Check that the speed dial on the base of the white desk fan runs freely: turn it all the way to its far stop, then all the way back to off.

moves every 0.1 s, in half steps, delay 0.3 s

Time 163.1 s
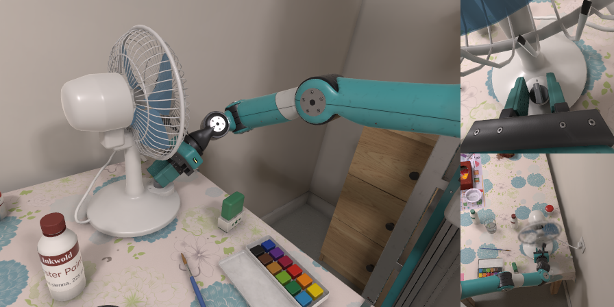C528 R466596396434555449439501579030e553536393

hold
hold
hold
hold
hold
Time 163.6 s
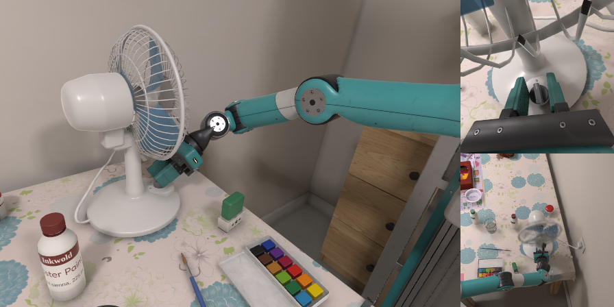C528 R466596396434555449439501579030e554536393

R499500501501500501518
hold
hold
hold
R500500500
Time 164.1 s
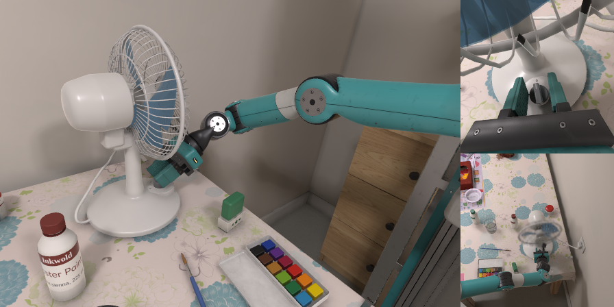C528 R465596397434555449439500579048e554535393

R511498509
R527494521500500500540
R544484535501504499540
R559476543504510493531
R572464544507514487500
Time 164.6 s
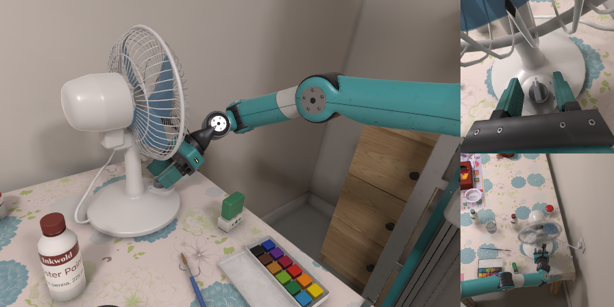C528 R468595399434555449439500579062e555533395

R575456538511518483500
R572450530513520479500
R561454516514520475500
R541468507510516479500
R517484500
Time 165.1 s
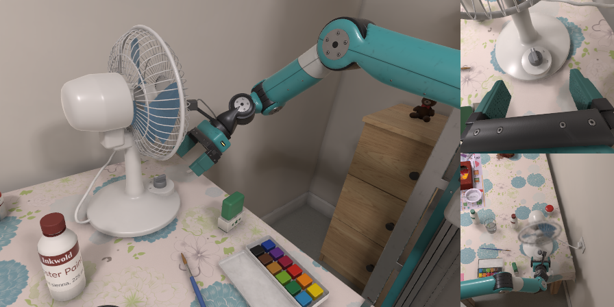C528 R486586409434566463451500587093e562503398

R503498500501502496500
hold
hold
hold
hold
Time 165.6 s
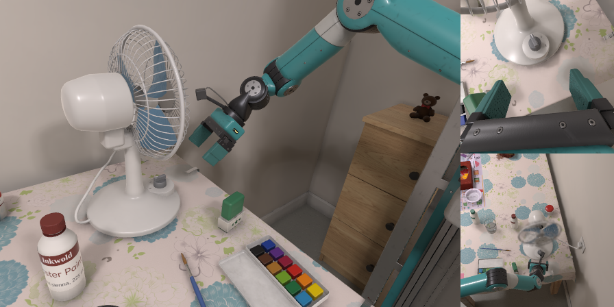C528 R491582409439573471457500590093e564491395

hold
hold
hold
hold
hold
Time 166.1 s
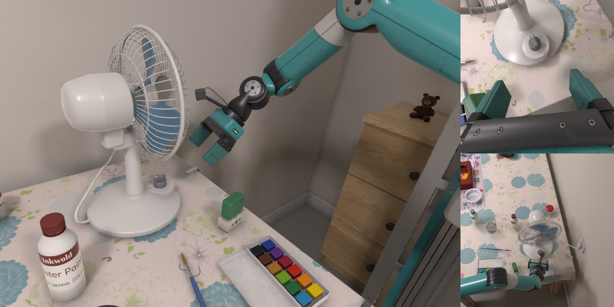C528 R491582409439573471457500590093e564491395

hold
hold
hold
hold
hold
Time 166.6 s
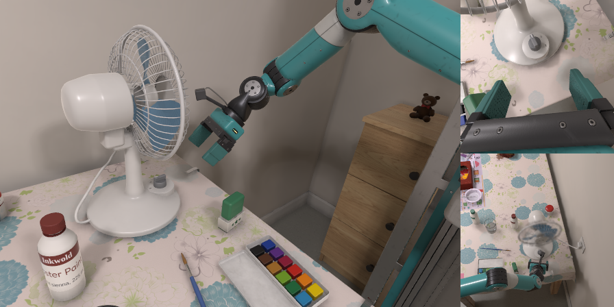C528 R491582409439573471457500590093e564491395

hold
hold
hold
hold
hold
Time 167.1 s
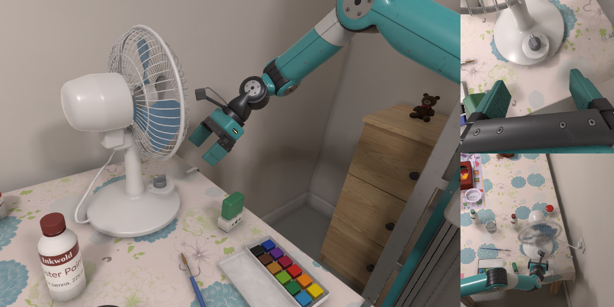C528 R491582409439573471457500590093e564491395

hold
hold
hold
hold
hold
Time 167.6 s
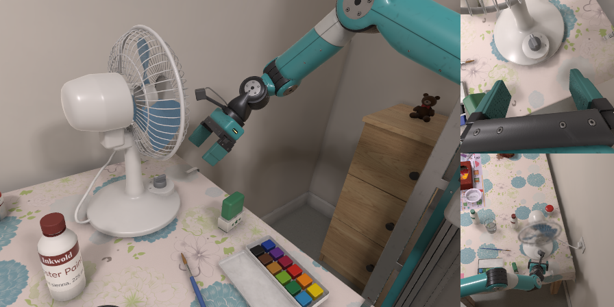C528 R491582409439573471457500590093e564491395

done
